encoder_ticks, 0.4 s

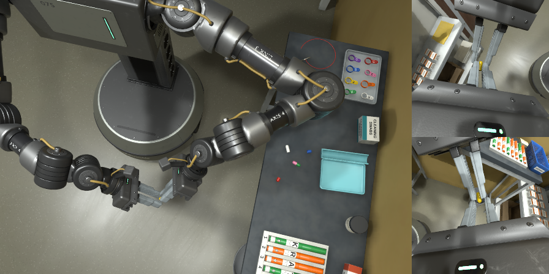R joints 69 -9 -69 74 -51 -15 -150, 507 276 59, 8 81 -59, 83 28 49, 21. L joints 67 75 -69 132 -47 -15 -124, 493 298 70, 56 -46 -69, -83 -28 -49, 9. Torso joints 650. Camera 568 431 1085, -25 -6 -97, -23 97 0
2829,1945,1259,2891,1472,1882,340,21,2815,2898,1265,3547,1513,1873,632,9,650

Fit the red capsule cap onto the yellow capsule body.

2827,1947,1261,2894,1474,1883,340,13,2815,2898,1265,3547,1512,1873,632,6,650
